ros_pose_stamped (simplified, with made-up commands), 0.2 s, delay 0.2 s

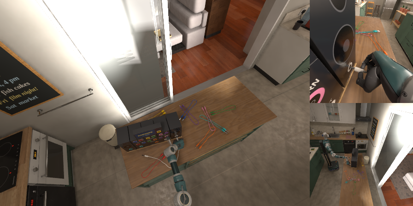R 523 -756 909, 47 -21 -85, -41 -91 0, 2, tips 18 34 106, 19 57 108, 6 46 62, -10 43 56, -22 42 51. Base. Camera 232 -494 2213, 49 -23 -84, -61 -78 -14
pose: {position: {x: 0.5235, y: -0.7559, z: 0.9094}, orientation: {x: 0.941, y: -0.204, z: 0.264, w: 0.057}}
gripper: {position: 0.0023}
thumb: {thumb_x: 0.0178, thumb_y: 0.0339, thumb_z: 0.1062}
index: {index_x: 0.0185, index_y: 0.0569, index_z: 0.1078}
middle: {middle_x: 0.0064, middle_y: 0.0456, middle_z: 0.0622}
ring: {ring_x: -0.0098, ring_y: 0.0435, ring_z: 0.0558}
little: {little_x: -0.0219, little_y: 0.0421, little_z: 0.0510}
base: {forward: 0.0000, left: 0.0000, turn_left: 0.000}

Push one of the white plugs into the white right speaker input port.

pose: {position: {x: 0.5287, y: -0.7574, z: 0.9100}, orientation: {x: 0.941, y: -0.206, z: 0.263, w: 0.057}}
gripper: {position: 0.0000}
thumb: {thumb_x: 0.0193, thumb_y: 0.0459, thumb_z: 0.1001}
index: {index_x: 0.0204, index_y: 0.0448, index_z: 0.1007}
middle: {middle_x: 0.0065, middle_y: 0.0456, middle_z: 0.0622}
ring: {ring_x: -0.0099, ring_y: 0.0437, ring_z: 0.0557}
little: {little_x: -0.0215, little_y: 0.0421, little_z: 0.0510}
base: {forward: -0.0001, left: 0.0000, turn_left: -0.001}
